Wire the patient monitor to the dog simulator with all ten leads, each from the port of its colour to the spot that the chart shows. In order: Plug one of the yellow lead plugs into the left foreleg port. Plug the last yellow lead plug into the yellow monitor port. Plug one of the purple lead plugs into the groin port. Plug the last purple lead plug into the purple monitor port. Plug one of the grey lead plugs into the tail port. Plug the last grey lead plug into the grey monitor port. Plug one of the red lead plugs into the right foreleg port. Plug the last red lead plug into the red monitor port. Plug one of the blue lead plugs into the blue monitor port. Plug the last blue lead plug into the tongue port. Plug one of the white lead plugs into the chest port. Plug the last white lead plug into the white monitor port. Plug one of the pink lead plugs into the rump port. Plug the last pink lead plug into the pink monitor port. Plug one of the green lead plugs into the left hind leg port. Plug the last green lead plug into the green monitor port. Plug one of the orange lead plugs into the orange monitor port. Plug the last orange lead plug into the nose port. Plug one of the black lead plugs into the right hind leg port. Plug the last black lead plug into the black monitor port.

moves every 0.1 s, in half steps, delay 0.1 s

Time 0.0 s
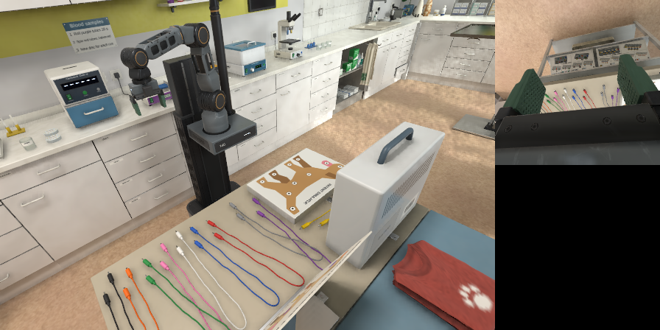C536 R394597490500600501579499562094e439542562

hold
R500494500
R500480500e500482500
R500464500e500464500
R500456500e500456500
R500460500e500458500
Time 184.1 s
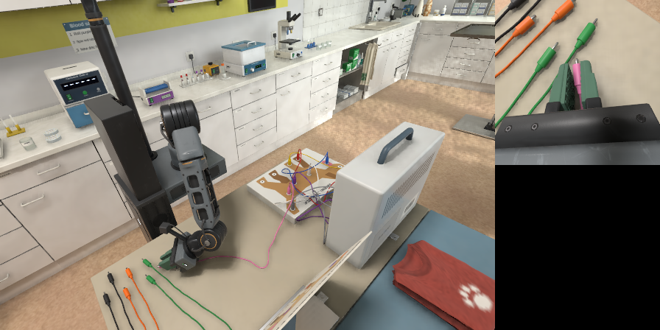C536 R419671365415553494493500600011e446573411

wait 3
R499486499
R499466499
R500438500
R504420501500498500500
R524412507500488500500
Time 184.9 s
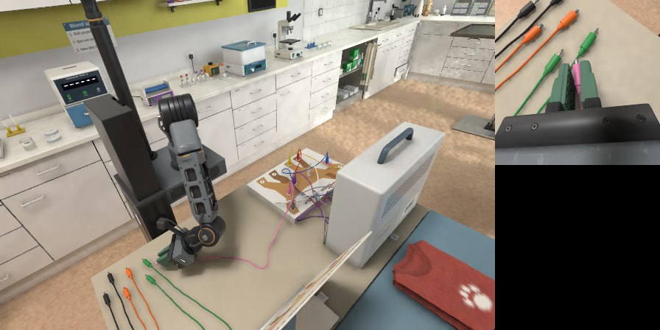C536 R419664365415553493492500600011e445568414

R548418511500474500500
R584438517500456500500
R609462522501440501500
R622472527500434503500
R623476528500434500500
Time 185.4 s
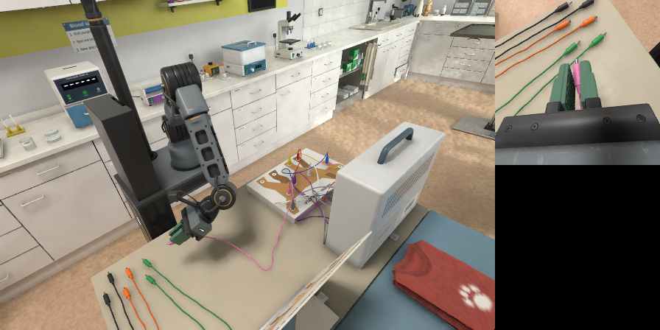C536 R437645368422553467460500592011e449552430

R626476528500434500500
R629474528500432500500
R629476528501432499500
R631476529500432497500
R629474531499434499500
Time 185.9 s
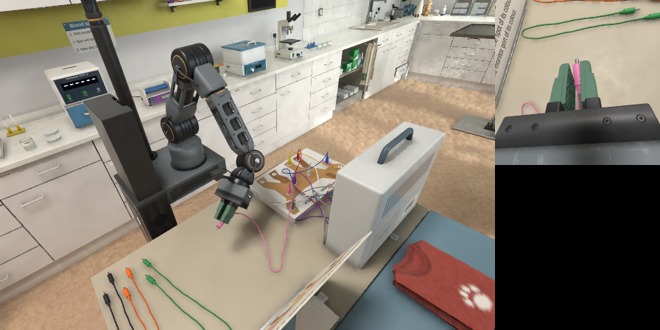C536 R471638376457553427414499551011e455544447

R628476532500434500500
R629476533500432500500
R632476536500432500500
R632482536501434499500
R632488536501432499500
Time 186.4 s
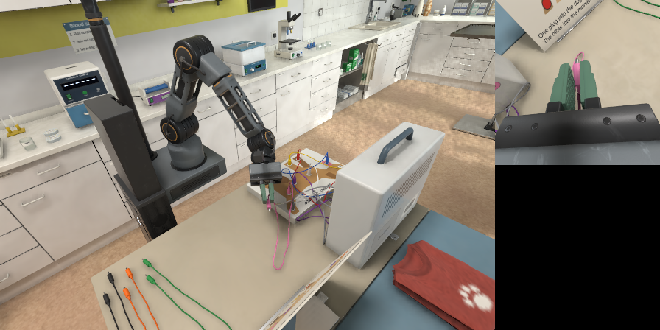C536 R507631385508553415400499490011e455541457

R631500535500432500500
R624518534500436500500
R589552514501456499500
R555582495501478499500
R536580480
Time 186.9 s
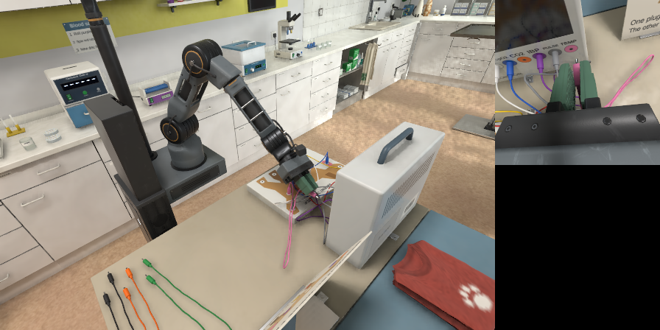C536 R539635394551553433421499439011e463545455

R528558471499498499500
R518530473
R512510479
hold
R501500496
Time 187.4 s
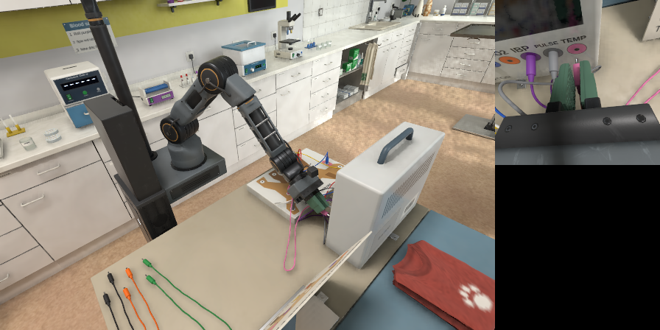C536 R546648388554553435423500436011e472556448

hold
hold
R501502496
R506502491
R506500491
R506500491
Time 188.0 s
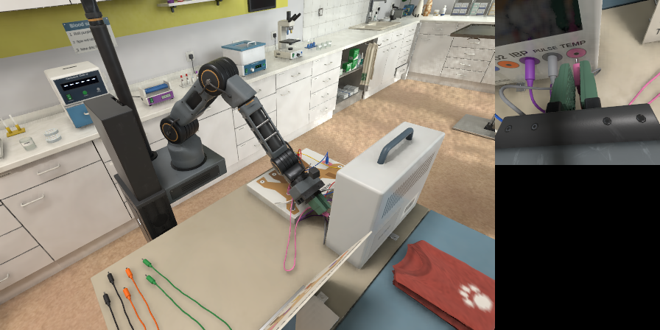C536 R547648387554553435423500436011e473556447

R507500493
R508500491
R507500493
hold
R504500496
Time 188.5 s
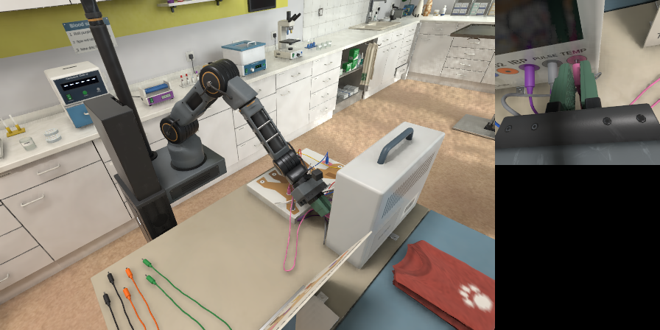C536 R548648385554553435423500436011e473557446

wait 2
R508500491
R511500489
R514500486
R515500481
R515500481
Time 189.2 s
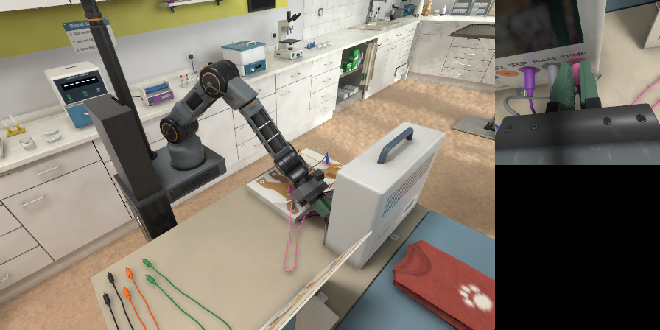C536 R549648384554554435423500436011e474558446

R510498490
R504498496
R500498503
R499498504
hold
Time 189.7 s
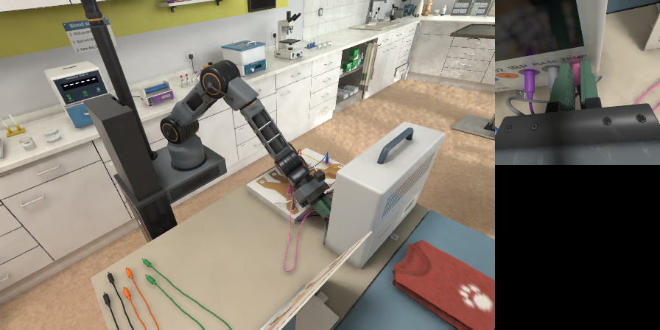C536 R549648384554553435423500436011e474558446

hold
R500500500500500500511
R501500499500500500515
hold
R503500497
R501500499
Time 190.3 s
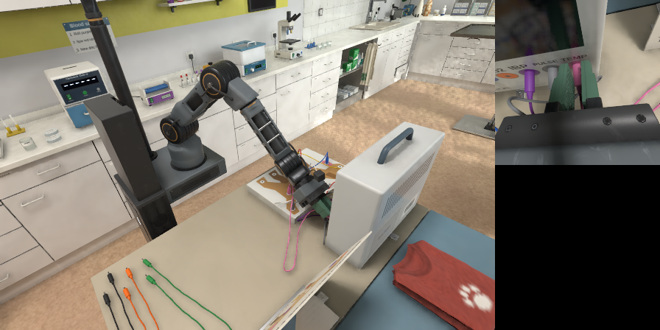C536 R549648384554553435423500436017e474558446

R497494503
R489472511
R482448521
R471424527500502500500
R458414526500510500534
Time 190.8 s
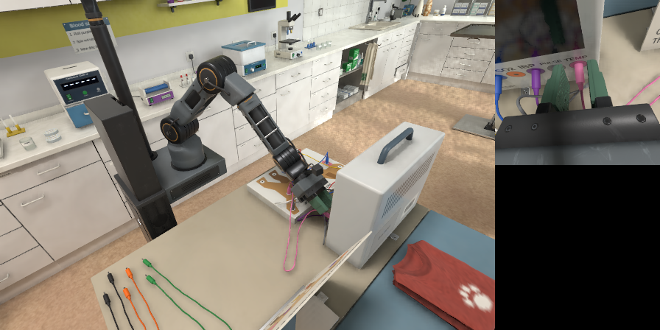C536 R547642386554553435423500436026e470554448

R429438507500530500500
R401472487500552500500
R385498478501566501500
R384508476501568501500
R382512475500568500500
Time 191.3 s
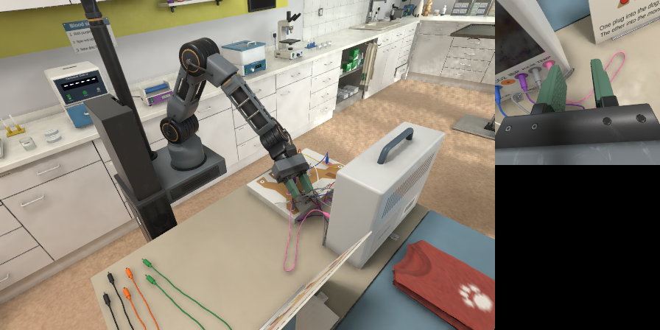C536 R526629386529553420406500466039e459543456

R382514475500570500500
R382516475501570501500
R382518478501570501500
R381518479501570501500
R382518481500568500500
